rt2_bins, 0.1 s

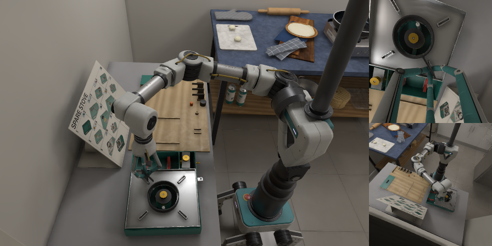R 635 51 113, 5 7 -100, 95 -30 2, 0, tips 0 -6 198, 8 4 200, -4 1 199. Base. Camera 563 550 963, -9 -66 -75, -100 9 4

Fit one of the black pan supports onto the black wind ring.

0 128 128 127 132 132 129 243 128 128 128 128 128 128 128 128 128 128 128 128
